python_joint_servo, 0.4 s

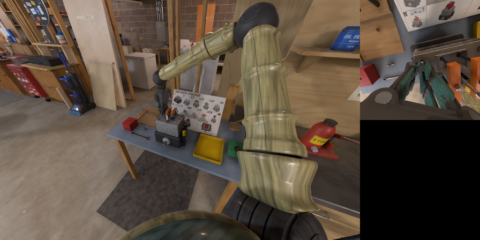R joints 138 32 23 96 -48 -58 -69, 781 -321 215, 0 0 -100, -99 -10 0, 12. Torso joints 602. Base. Head -32 38. Camera 123 -46 683, 67 -42 -62, -53 -85 0
arm.servo_j([2.408, 0.566, 0.402, 1.683, -0.836, -1.014, -1.198])
arm.gripper.move(0.012)
torso.move(0.602)
base.move(0.000, 0.000, 0.000)
head.move(-0.560, 0.663)

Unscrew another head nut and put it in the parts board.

arm.servo_j([2.433, 0.458, 0.275, 1.650, -0.667, -0.942, -0.660])
arm.gripper.move(0.027)
head.move(-0.557, 0.662)
